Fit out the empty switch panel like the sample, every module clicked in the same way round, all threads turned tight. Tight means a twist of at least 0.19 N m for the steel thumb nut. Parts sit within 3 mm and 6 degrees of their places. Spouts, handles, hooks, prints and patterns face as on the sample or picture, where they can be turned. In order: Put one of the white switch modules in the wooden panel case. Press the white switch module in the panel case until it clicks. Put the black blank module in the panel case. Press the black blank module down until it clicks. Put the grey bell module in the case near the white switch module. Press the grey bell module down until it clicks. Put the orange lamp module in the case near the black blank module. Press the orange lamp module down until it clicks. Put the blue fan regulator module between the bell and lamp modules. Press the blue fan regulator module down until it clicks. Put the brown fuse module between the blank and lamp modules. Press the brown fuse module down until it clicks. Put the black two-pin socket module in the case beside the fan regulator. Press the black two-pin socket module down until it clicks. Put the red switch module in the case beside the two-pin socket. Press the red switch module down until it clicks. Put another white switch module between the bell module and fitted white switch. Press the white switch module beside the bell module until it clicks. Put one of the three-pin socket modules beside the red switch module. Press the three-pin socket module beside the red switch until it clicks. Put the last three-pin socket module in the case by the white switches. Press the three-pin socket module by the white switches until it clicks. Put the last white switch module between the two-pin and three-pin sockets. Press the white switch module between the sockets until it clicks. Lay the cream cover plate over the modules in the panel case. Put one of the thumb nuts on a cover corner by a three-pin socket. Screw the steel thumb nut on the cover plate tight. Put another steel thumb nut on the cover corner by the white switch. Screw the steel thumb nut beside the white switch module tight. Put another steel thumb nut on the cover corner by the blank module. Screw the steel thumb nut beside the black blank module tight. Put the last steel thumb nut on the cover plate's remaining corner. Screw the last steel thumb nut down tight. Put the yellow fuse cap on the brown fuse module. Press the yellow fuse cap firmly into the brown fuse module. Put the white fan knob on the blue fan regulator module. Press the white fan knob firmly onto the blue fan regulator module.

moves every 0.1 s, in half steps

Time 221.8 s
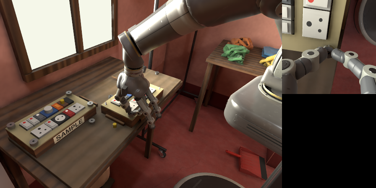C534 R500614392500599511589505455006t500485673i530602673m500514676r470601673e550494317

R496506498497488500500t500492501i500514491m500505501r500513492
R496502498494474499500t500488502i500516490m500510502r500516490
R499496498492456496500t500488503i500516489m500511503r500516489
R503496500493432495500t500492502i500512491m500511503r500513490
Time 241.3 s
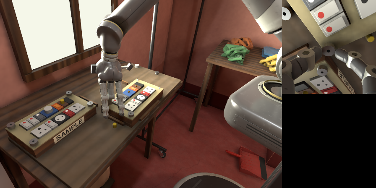C534 R472614408491599496544500410023t500475675i530608670m500521678r470602674e553480405

R498494501505486483500i500503498m500502500r500505497
R498502501505492483500i500508494m500502500r500513491
R497508500503496485500t500499500m500502500r500513491
R497508497503500487500i500510492r500512491
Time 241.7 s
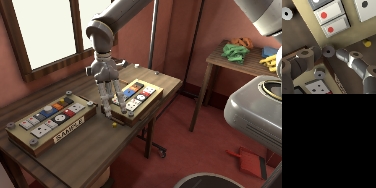C534 R472614408503600498549497413026t500474676i530614666m500524678r470614666e549484403

R498506501502502490500i500510491r500511491
R500504500502500493500i500509493r500509493
hold
Ri500503497r500503497
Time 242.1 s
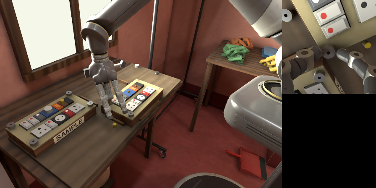C534 R472615408507600499549496413027t500474676i530624658m500524678r470623658e546486402

Ri500501499
Rt500504500m500497500r500501499
R500500500500502500500m500496500
R500500500500504500500t500504500
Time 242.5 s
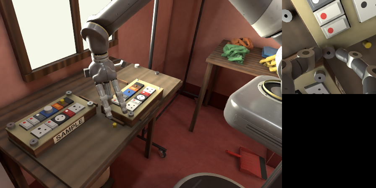C534 R472615409507600499548496412023t500476676i530625657m500522678r470625657e546486402

Rt500499500m500496500
R501500502500502500500t500502499i500499501m500497499
Rt500506498i500495504m500492497r500495504
R500500503500506500500t500510497i500493506m500488495r500493506
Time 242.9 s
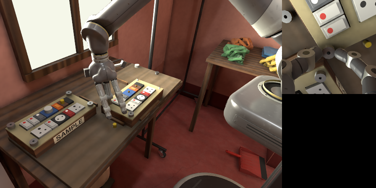C534 R472615409507600499547496412021t500476676i530624658m500520678r470624657e546486402

R500500500501528502500t500508497i500493506m500489496r500493506
R500498500501552504500t500504499i500492506m500494498r500492506e501488482
R501498502502578506500t500503499i500492506m500495498r500492506
R503498500504598505500t500505499i500492506m500493498r500492506
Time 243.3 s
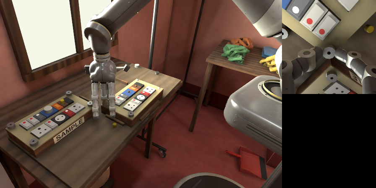C534 R472615409503600498501498400020t500477675i530613666m500521677r470613666e546484398

R502500499504606505500t500506498i500492505m500490497r500492505
R502500499504606505500t500507498i500492505m500488496r500492505
R502498499504604505500t500508497i500492505m500487495r500492505
R503500500502604506500i500492505r500492505
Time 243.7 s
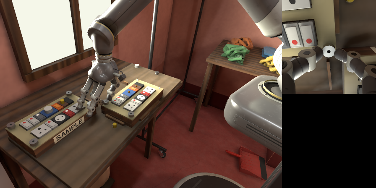C534 R471615409498600500429499430018t500478675i530604672m500519677r470604672e545481391

R504500499502604506500t500509497i500493504m500487495r500493504
R508502494503604503500i500496502m500488496e490496443
R504502492504604505500e488500438
R501504492504608505500t500503499m500495499e487504439
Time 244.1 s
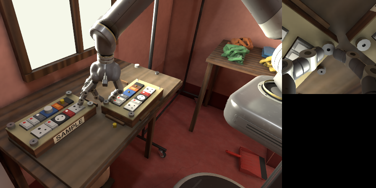C534 R472615410496600506400496503014t500479675i530599675m500516676r470599675e544480380

R501504492502608506500t500502500i500504498m500497500r500504498
R498504491502608506500i500507496m500498500r500507496
R495504491504610505500i500508495r500508495
R494504492504612505500t500504499i500507496r500507495
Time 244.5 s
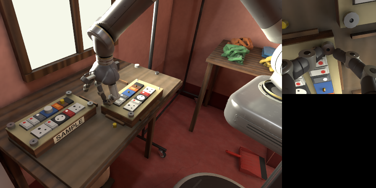C534 R473614409498600510428492569016t500478675i530604672m500517677r470604672e541482367

R495504494504614505500i500505497r500505497e479532435
R493506495505614506500r500504498e477538436
R492506496505614506500i500502499e479542445
R493504501505614506500i500501499e478544454
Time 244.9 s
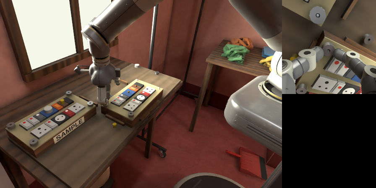C534 R473614408505599512518488598016t500478675i530610669m500518677r470610668e537490354

R493504503505614506500
R495506504505614506500
R497504505505614506500r500501499
R498504507504614505500
